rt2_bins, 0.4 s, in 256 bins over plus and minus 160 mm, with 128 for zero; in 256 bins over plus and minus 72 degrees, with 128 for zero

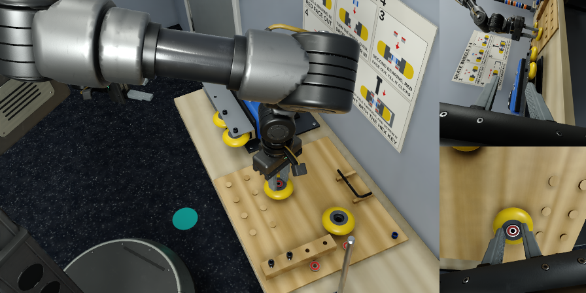R 352 -464 784, 0 0 -100, -95 32 0, 28. L 409 -39 882, 13 -99 0, 0 0 -100, 46. Camera -185 -747 1605, 52 43 -74, 51 -85 -13

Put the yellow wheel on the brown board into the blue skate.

0 127 128 132 128 128 128 225 128 128 128 128 128 128 149
